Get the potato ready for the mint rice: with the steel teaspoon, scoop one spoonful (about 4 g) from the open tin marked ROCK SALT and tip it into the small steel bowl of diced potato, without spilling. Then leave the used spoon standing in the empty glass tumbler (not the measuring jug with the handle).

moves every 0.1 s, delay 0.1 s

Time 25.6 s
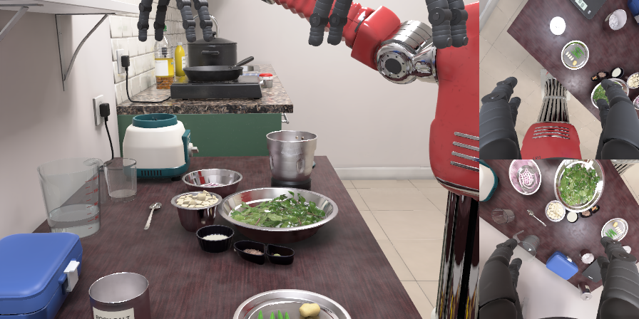C516 R468504474500600500569500428126t518426647i518574647m482574647r482426647e512473536 L536504385500600500431500572126t518574647i518426647m482426647r482574647e615461366

R501499501 L501499501
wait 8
R501499501500499500500
R500503503500494501500t500504500i500496500m500496500r500504500e497508503
R500509505500488501500t500507500i500493500m500493500r500507500e494516506
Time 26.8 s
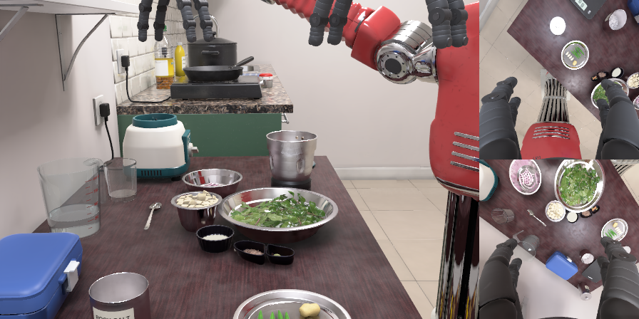C516 R468504474500600500571500429126t518426647i518573647m482573647r482427647e512473537 L536504385500600500431500572126t518574647i518426647m482426647r482574647e615461366

R499516508501482501500t500510500i500491500m500491500r500509500e493523509
R498521511501476502500t500510500i500490500m500490500r500510500e494525512
R499522512501473502500t500508500i500490500m500490500r500510500e497525515
R499522512501473502500t500506500i500490500m500490500r500510500e498524514
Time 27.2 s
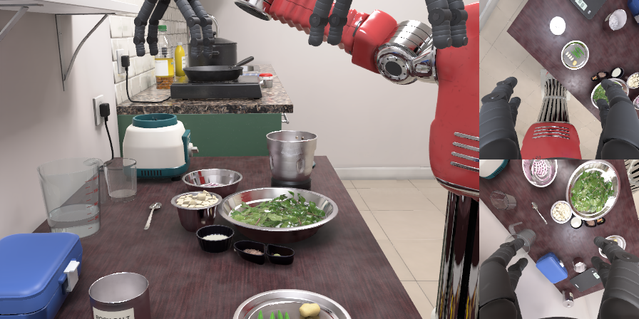C516 R467512477497600501588503453106t518439647i518561647m482561647r482439647e510482540 L536504385500600500431500572126t518574647i518426647m482426647r482574647e615461366

R499522511500473502500t500505500i500489500m500489500r500511500e499525514
R498522511500473502500t500506500i500489500m500489500r500511500e501522514
R498522511500473502500t500507500i500489498m500489498r500511498e503519514
R498521510500474501500t500508499i500489493m500489493r500511493
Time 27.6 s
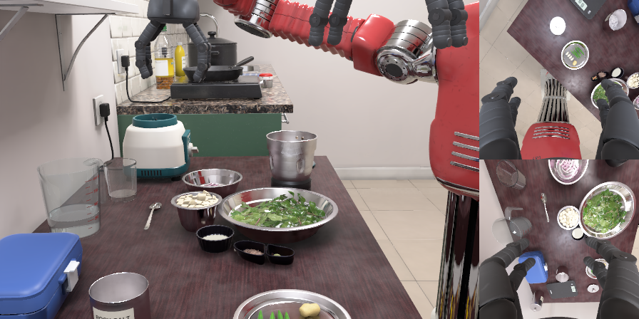C516 R466523482494600500600506493085t518447647i518548647m482548647r482452647e509492547 L536504385500600500431500572126t518574647i518426647m482426647r482574647e615461366

R498521510501473501500t500508500i500489489m500489489r500511489 L501498500
R498521510500473501500t500508496i500490486m500490486r500510486
R497520509500473500500t500509492i500491490m500491490r500509490
R497520509500473500500t500509490i500491495m500491495r500509495
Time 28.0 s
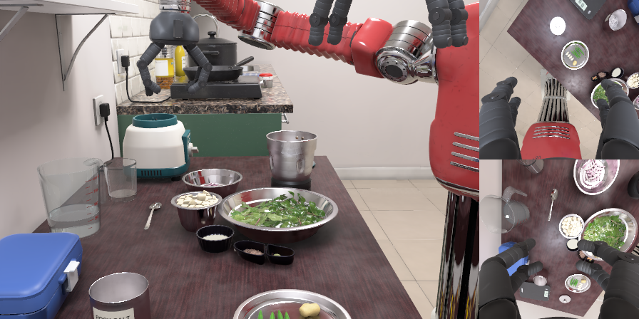C516 R464532486493600497594507533059t518458644i518533633m482533633r482467633e511500552 L536504384500600500431500572126t518574647i518426647m482426647r482574647e615461366

R497520509500473500500t500509488i500490499m500490499r500510499
R498520509500473500500t500509492i500489500m500489500r500511500
R497519508500473500500t500508495i500495500m500495500r500505500
R497520508500472500500t500507499i500495500m500495500r500505500
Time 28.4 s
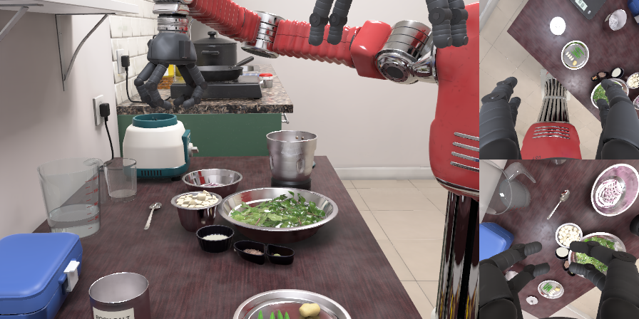C516 R463542490495600495573507568035t518470631i518521631m482521631r482479631e512506555 L536504385500600500431500572126t518574647i518426647m482426647r482574647e615461366

R497519508500472500500t500506500
R497519508500473500500t500505500
R497518507500473501500t500506500
R496518506499473501500t500502499i500498499m500498499r500502499
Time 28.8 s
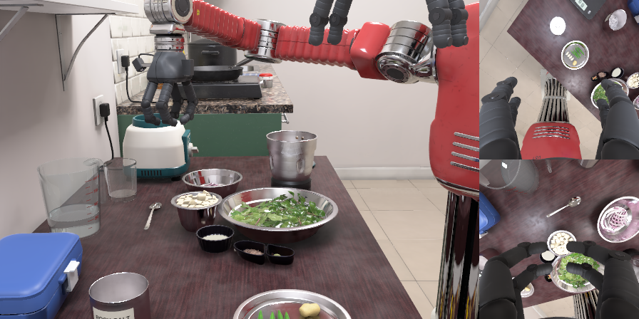C516 R461551493498600494539506592024t518478631i518518631m482518631r482482631e514510557 L536504385500600500431500572126t518574647i518426647m482426647r482574647e615461366

R496518506500473500500t500504497i500493496m500493496r500507496
R496517506500473500500t500502500i500501500m500501500r500499500
R496517505500473500500
R496517505500472500500i500504502m500504502r500496502
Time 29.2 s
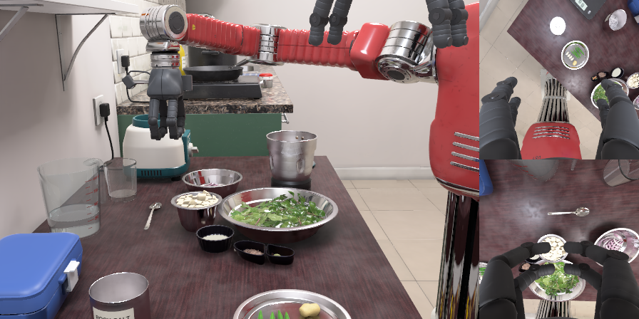C516 R459559495500600493500507600018t518482630i518515629m482515629r482485629e515512558 L536504384500600500431500572126t518574647i518426647m482426647r482574647e615461366

R496516505500472500500
R496516505500473500500
R496516504500473500500
R495515503499473501500
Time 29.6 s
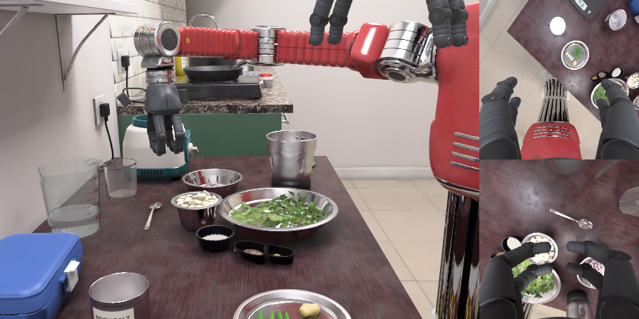C516 R457567497504600494460507591020t518482631i518518631m482518631r482482631e514512558 L536504385500600500431500572126t518574647i518426647m482426647r482574647e615461366

R495516503499472501500
R495515504500472500500
R496515503500473500500
R495515502500473500500
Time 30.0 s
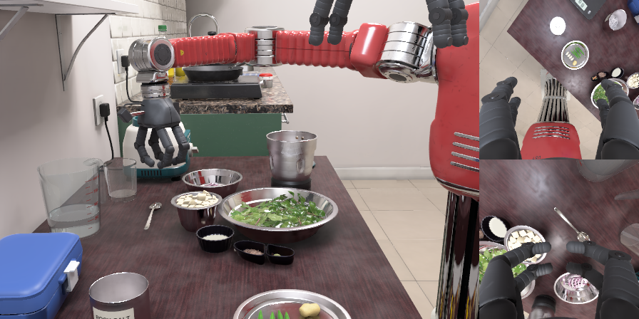C516 R455574498506600496426507567020t518482631i518518631m482518631r482482631e513512556 L536504385500600500431500572126t518574647i518426647m482426647r482574647e615461366

R495514502500473500500
R495514502500473501500
R494517502500473501500
R492520502500474500500
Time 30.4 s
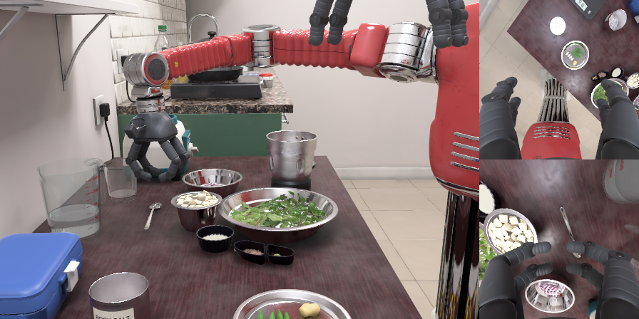C516 R453581499506600498406507532020t518482631i518518631m482518631r482482631e511512554 L536504385500600500431500572126t518574647i518426647m482426647r482574647e615461366

R489525501500479500500
R488528499500485500500
R490521499500491500500
R494513500499495501500
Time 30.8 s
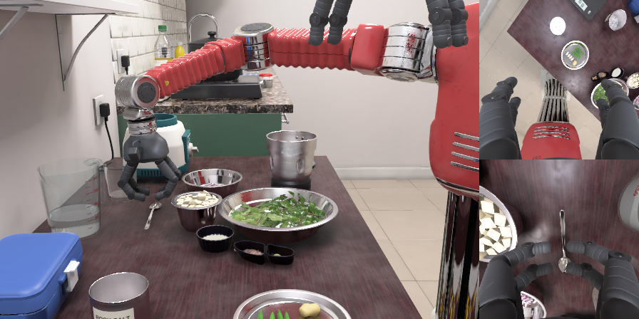C516 R448593499508600501400508505020t518482631i518518631m482518631r482482631e507512548 L536504384500600500431500572126t518574647i518426647m482426647r482574647e615461366

R498505500
hold
R500498500
hold
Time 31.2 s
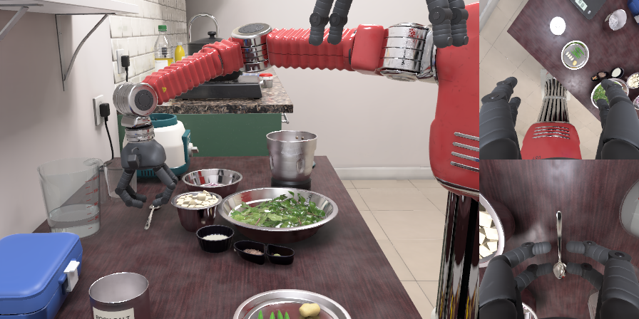C516 R447595499507600500400507502020t518482631i518518631m482518631r482482631e506513546 L536504385500600500431500572126t518574647i518426647m482426647r482574647e615461366

hold
hold
R501498501
R501497501
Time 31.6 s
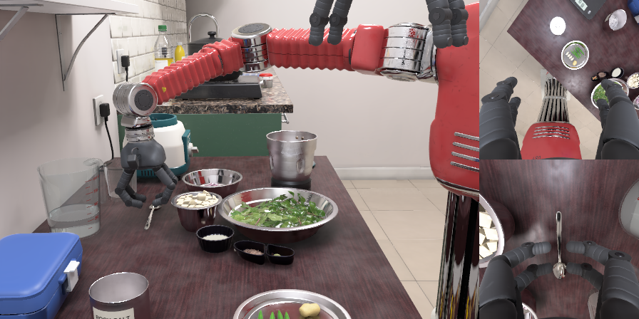C516 R447595499507600500400507502020t518482631i518518631m482518631r482482631e506513546 L536504384500600500431500572126t518574647i518426647m482426647r482574647e615461366

hold
R501498501
hold
hold
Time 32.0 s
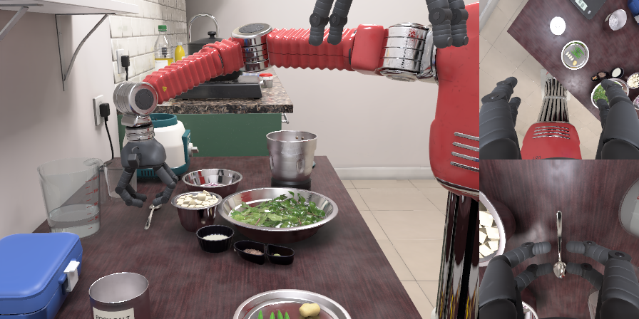C516 R447595499507600500400507502020t518482631i518518631m482518631r482482631e506513546 L536504384500600500431500572126t518574647i518426647m482426647r482574647e615461366

R500504500
R500510499
R499515498501500499500
R498517496
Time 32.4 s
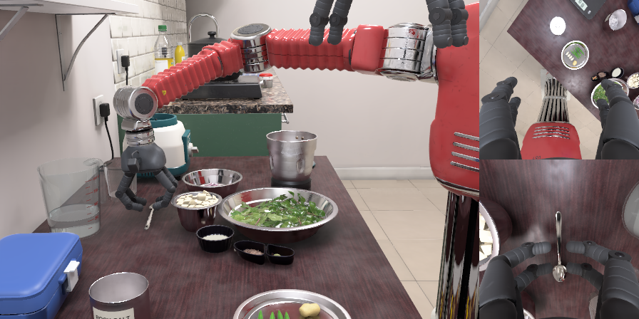C516 R446598499507600500400507502020t518482631i518518631m482518631r482482631e506513545 L536504385500600500431500572126t518574647i518426647m482426647r482574647e615461366

R499511490500501500500
R500504485
R500501483 L501498501
R500501484
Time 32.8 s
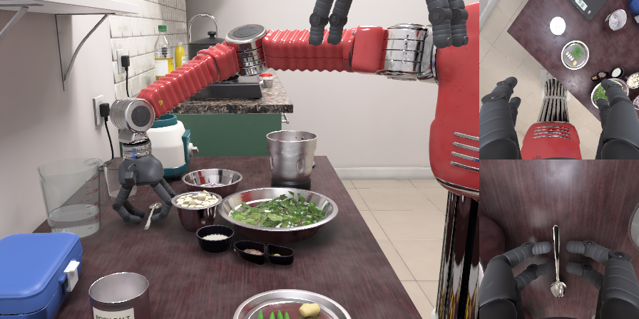C516 R446603494507600500400507503020t518482631i518518631m482518631r482482631e503514540 L536504385500600500431500572126t518574647i518426647m482426647r482574647e615461366

R500502490
R500503497
R501502500
hold
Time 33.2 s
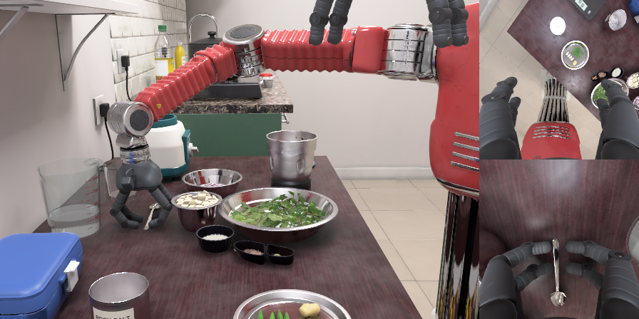C516 R446604490507600500400507503019t518482631i518517630m482517630r482482631e501514537 L537504385500600500431500572126t518574647i518426647m482426647r482574647e615461367

hold
R501500501t500505500i500497501m500497501r500504500
R501498501t500506500i500496501m500496501r500505500
Rt500505500i500496501m500496501r500505500
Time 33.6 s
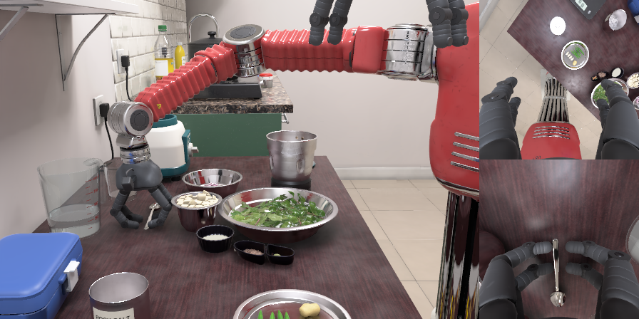C516 R445604490507600500400507503015t518485631i518516630m482516630r482484631e501514537 L536504385500600500431500572126t518574647i518426647m482426647r482574647e615461367

Rt500504500i500495500m500495500r500505500
Ri500495500m500495500r500505500
Rt500503500i500495500m500495500r500505500
Rt500503500i500495500m500495500r500505500
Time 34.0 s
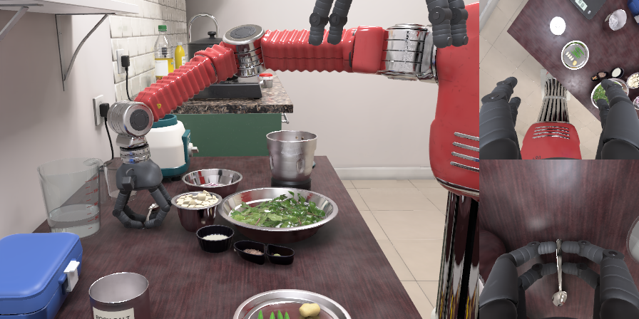C516 R446604490507600500400507503005t518490631i518510631m482511631r482490631e501514537 L536504385500600500431500572126t518574647i518426647m482426647r482574647e615461367

Rt500499499i500499499m500499499r500501499
R501499500t500501498i500496497m500496497r500504497
Rt500502498i500494496m500495496r500506496
Ri500495497
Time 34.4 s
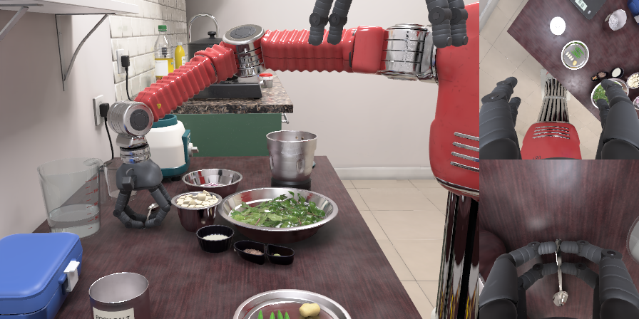C516 R446604490507600500400507503004t518490630i518509631m482509630r482490631e501514537 L536504385500600500431500572126t518574647i518426647m482426647r482574647e615461367

Rm500496498r500505497
hold
hold
hold
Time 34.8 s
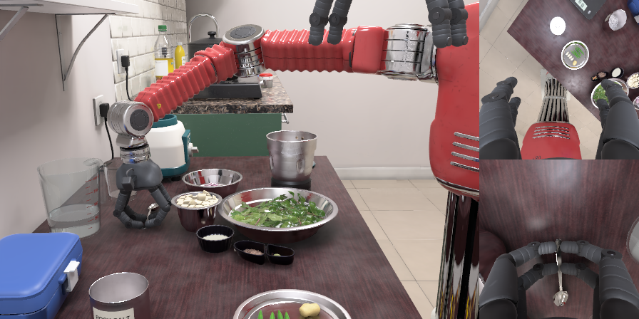C516 R446604490507600500400507503004t518490630i518509631m482509630r482491630e501514537 L536504385500600500431500572126t518574647i518426647m482426647r482574647e615461367

hold
R500497501
R500494502
R499492504
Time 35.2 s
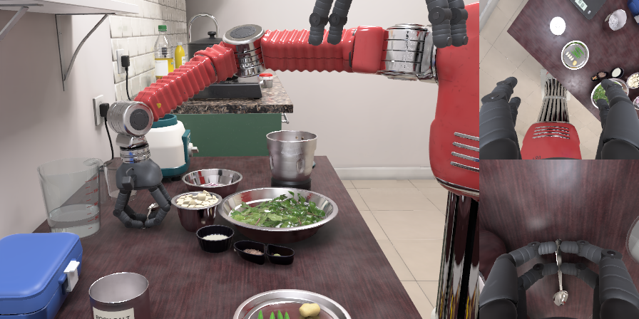C516 R446603490507600500400507503004t518490630i518509631m482509630r482491630e501514537 L536504385500600500431500572126t518574647i518426647m482426647r482574647e615461367

R499492506
R498491509
R497489510r500503499
R497484509
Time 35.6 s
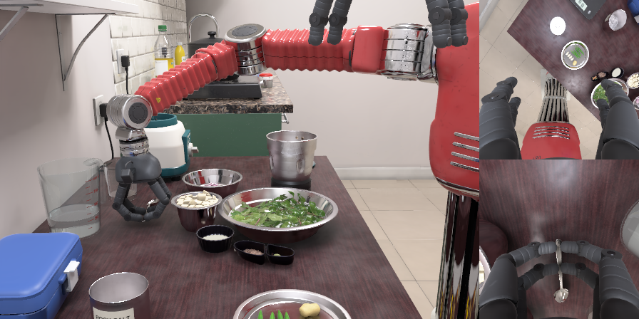C516 R445600493507600500400507503004t518490630i518509631m482509630r482492629e502513539 L536504385500600500431500572126t518574647i518426647m482426647r482574647e615461367

R499478506
R500472503
R500469501
R500468500e502492504
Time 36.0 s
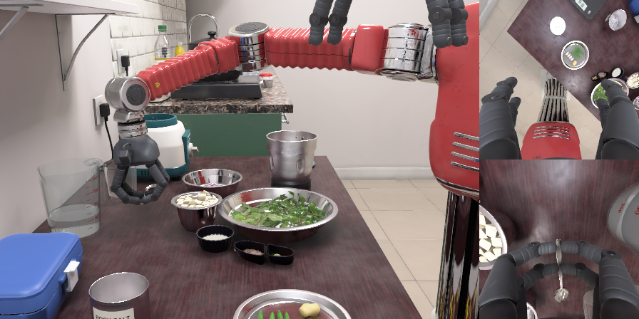C516 R444590495507600500400507503004t518490630i518509631m482509630r482492630e504512542 L536504385500600500431500572126t518574647i518426647m482426647r482574647e615461367

R501471501e502492504
R501478501i500494496e501494502
R501486501
R500493500
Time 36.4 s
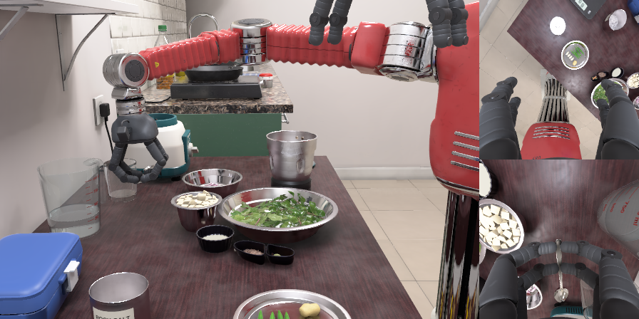C516 R444580495507600500400507503004t518490630i518509631m482509630r482492630e505509544 L536504385500600500431500572126t518574647i518426647m482426647r482574647e615461367

hold
hold
hold
R504497497499500501500t500504497i500492494m500493496r500505498
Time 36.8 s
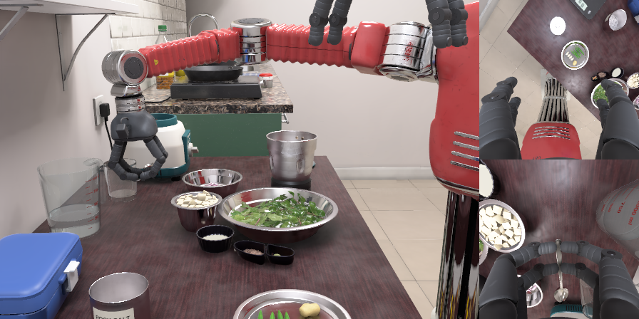C516 R444579495507600500400507503004t518490630i518509630m482509630r482492630e505509544 L536504385500600500431500572126t518574647i518426647m482426647r482574647e615461366

R507494491497500501500i500491494
R512490483493500502500
R516488474490500504500
R516486464488501505500
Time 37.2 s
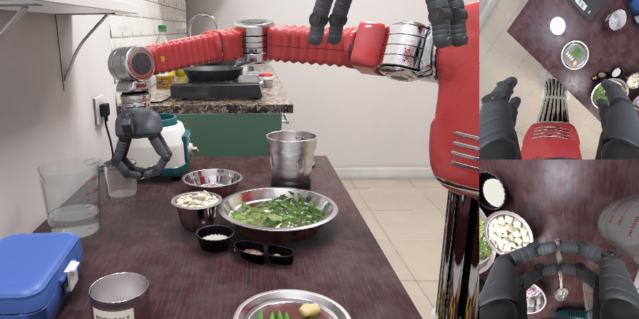C516 R448576489505600493400505502004t518490630i518509630m482509630r482492630e506509546 L536504384500600500431500572126t518574647i518426647m482426647r482574647e615461366

R512486456487501505500
R506488451487501505500
R500490448487501505500
R497491449487500505500e491493484 Le500501500
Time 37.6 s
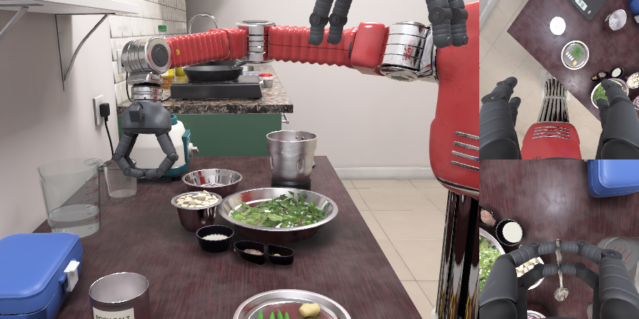C516 R451571469497597475400498504004t518490630i518509630m482509630r482492630e507509547 L536504385500600500431500572126t518574647i518426647m482426647r482574647e615461366

R497490450487500505500
R498490451487501505500
R499491451487501504500
R499491453487500503500
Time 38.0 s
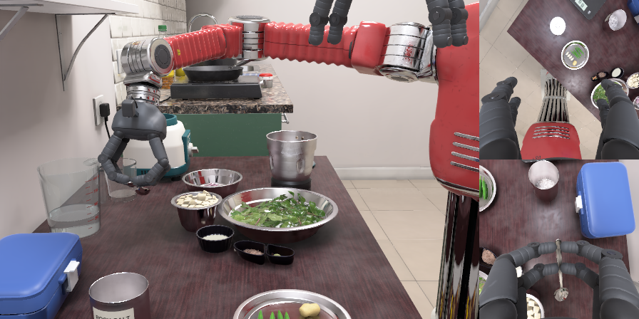C516 R450568446490590457400492505004t518490630i518509630m482509630r482492630e503507540 L536504385500600500431500572126t518574647i518426647m482426647r482574647e615461367

R500491455487500503500
R502492456487500502500
R503492458487500501500
R503492458486499501500e493501481
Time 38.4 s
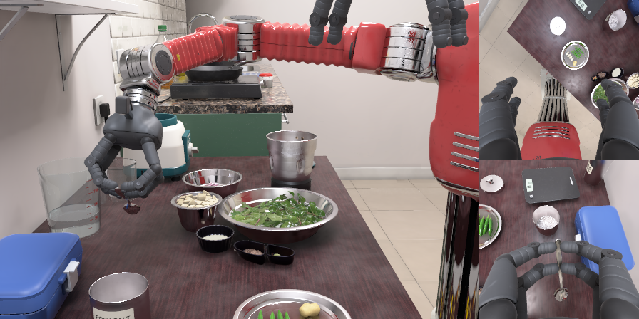C516 R450565425488580441401490507004t518490630i518509630m482509630r482492630e499507531 L536504385500600500431500572126t518574647i518426647m482426647r482574647e615461367

R503492459486499500500
R504492459487499500500
R504492459487500500500
R504492459486500500500
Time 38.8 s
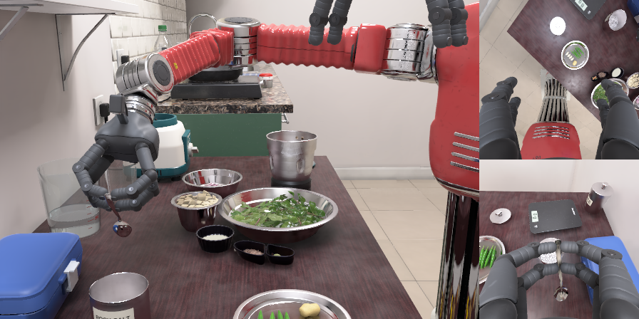C516 R452561406489566426401492508004t518490630i518509630m482509630r482492630e497508523 L536504385500600500431500572126t518574647i518426647m482426647r482574647e615461367

R504493461486499500500
R504493462487499500500
R503493467489500500500
R503494476492500500500
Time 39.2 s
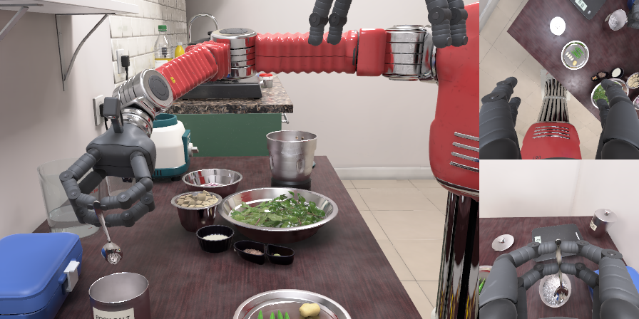C516 R453558388490551414401494508004t518490630i518509630m482509630r482492630e495514513 L536504385500600500431500572126t518574647i518426647m482426647r482574647e615461367

R502496486495500501500t500504498i500491494m500492495r500504499
R501497495
R501498499499500500500
hold
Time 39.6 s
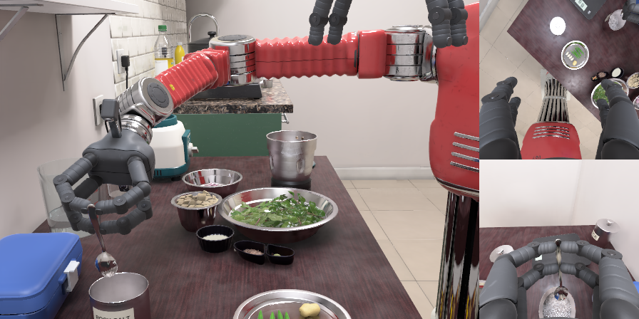C516 R454557383490545411401494509004t518489630i518509630m482509630r482492630e494517508 L536504385500600500431500572126t518574647i518426647m482426647r482574647e615461367

R501499501
R501499501
R501502501499500500500
R501507502498500500500
R501512503498500500500
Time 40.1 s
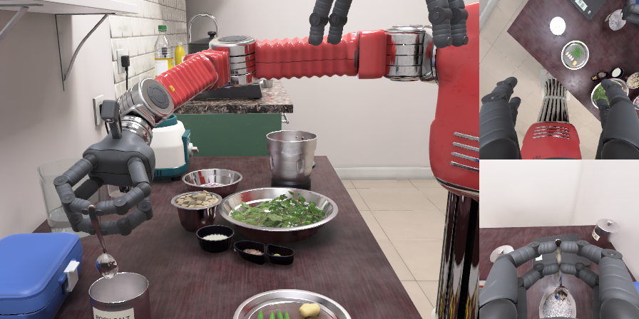C516 R454558383490545411401495509004t518489630i518509630m482509630r482492630e494518509 L536504384500600500431500572126t518574647i518426647m482426647r482574647e615461367

R501516503497500499500
R499518503496500500500
R498518504496500500500
R498518503497500500500
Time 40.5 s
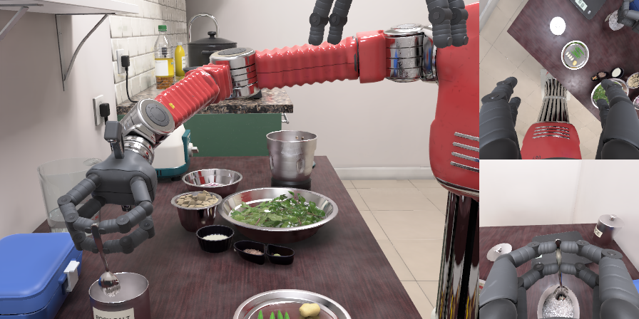C516 R454565384490541409400496509004t518489630i518509630m482509630r482492630e495526510 L536504384500600500431500572126t518574647i518426647m482426647r482574647e615461367

R498518503497500500500
R498517502497500500500
R498516502
R498511500505499500500
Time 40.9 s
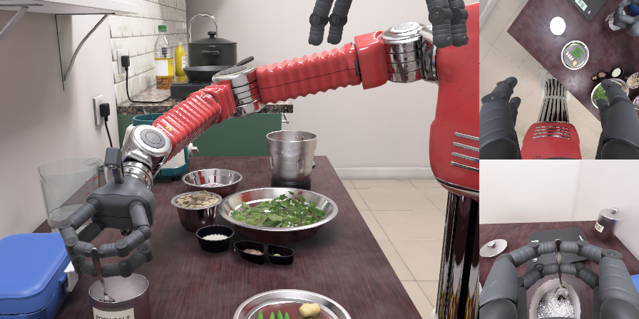C516 R452574385490537408400496509004t518489630i518509630m482509630r482492630e497535510 L536504384500600500431500572126t518574647i518426647m482426647r482574647e615461367

R497506498513498500500e493474484
R497504498518498499500
R498505499518498499500
R501506500518497499500
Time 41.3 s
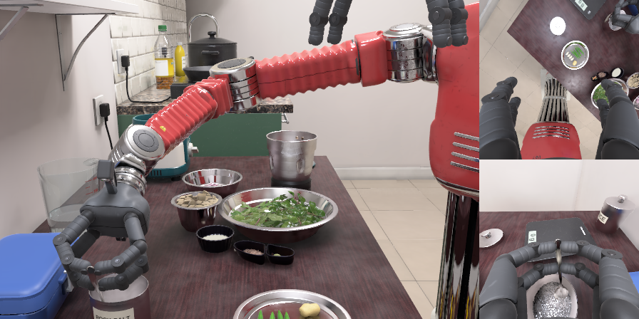C516 R451578384493551414400496506004t518489630i518509630m482509630r482492630e495528504 L536504384500600500431500572126t518574647i518426647m482426647r482574647e615461367

R504506501517496498500
R507506501515496498500
R510505500514497499500
R510500495513499500500
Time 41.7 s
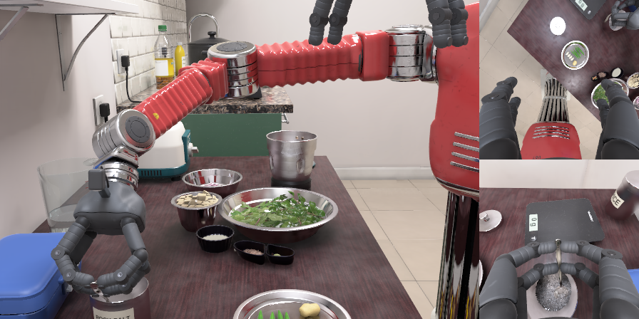C516 R453582384498570429400497500004t518489630i518509630m482509630r482492630e494521495 L536504384500600500431500572126t518574647i518426647m482426647r482574647e615461367

R509494491511501501500
R508490492501503502500
R508489497490504503500
R508489500484503502500
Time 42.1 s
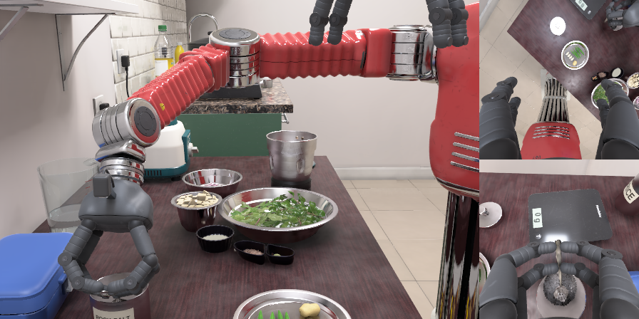C516 R456582382497578438400496500004t518489630i518509630m482509630r482492630e495515489 L536504384500600500431500572126t518574647i518426647m482426647r482574647e615461367

R508488499483503502500
R508490500484503502500
R507493503483502501500
R505498508483501500500
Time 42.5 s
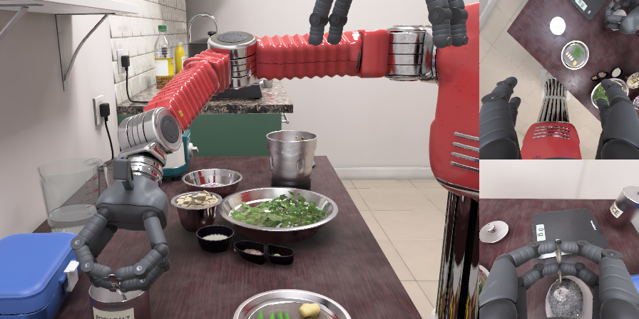C516 R459577381491562422400494506004t518489630i518509630m482509630r482492630e494517500 L536504384500600500431500572126t518574647i518426647m482426647r482574647e615461367

R503502511485500500500
R503504509498498500500
R504505505511497499500
R502506502518496498500
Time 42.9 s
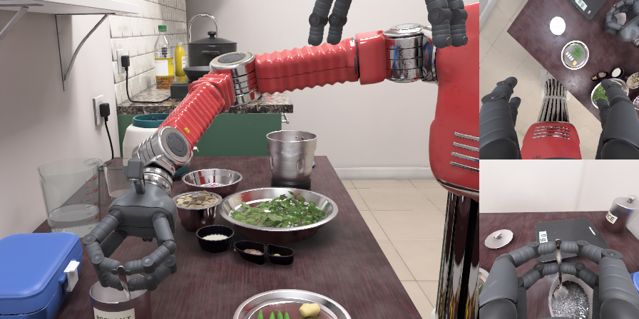C516 R461578384491548413400495507004t518489630i518509630m482509630r482492630e495526509 L536504385500600500431500572126t518574647i518426647m482426647r482574647e615461367

R498508502519496498500t500502500i500494496m500495496r500502500e497481474
R492507502516496498500e499488475
R490504500514497498500
R492501494514499499500t500504497i500496498r500504498
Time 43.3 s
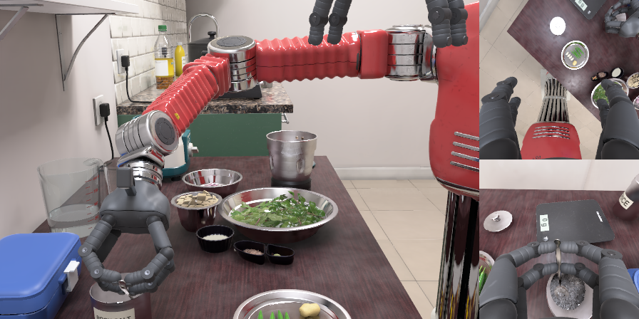C516 R460582385498569428400497500003t518489631i518508629m482508630r482491631e494519500 L536504385500600500431500572126t518574647i518426647m482426647r482574647e615461367

R495495488513501502500t500505496r500506496
R497491488502503504500t500506496i500496499m500495497r500507496
R498488492489504504500r500508495
R499489499483505503500
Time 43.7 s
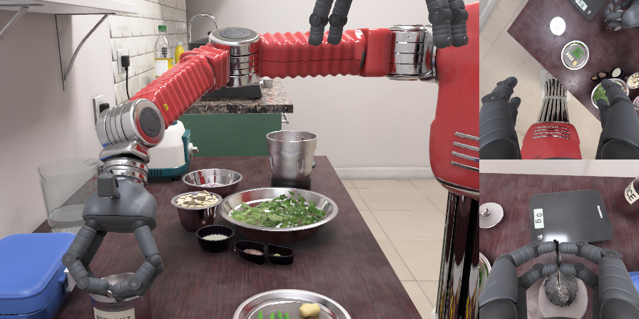C516 R457582381496578438400495500003t518488632i518507628m482507629r482490632e495515489 L536504384500600500431500572126t518574647i518426647m482426647r482574647e615461367

R500490500482504502500
R501495504482502501500t500507495
R500500510484500500500
R499504510495499499500
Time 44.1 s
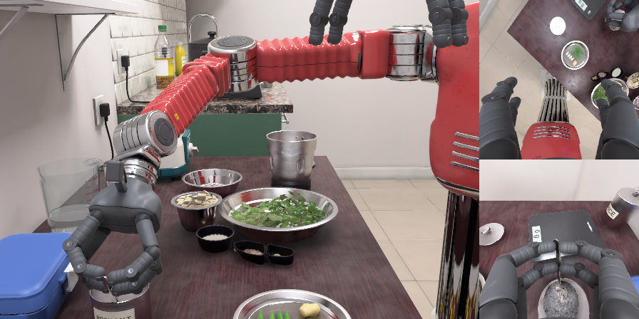C516 R456578380490559420400493507003t518488632i518507628m482507629r482490632e494520500 L536504384500600500431500572126t518574647i518426647m482426647r482574647e615461367

R500505505507497499500
R502504501514496498500
R501506503515496498500
R499506506514496498500i500496500r500509494
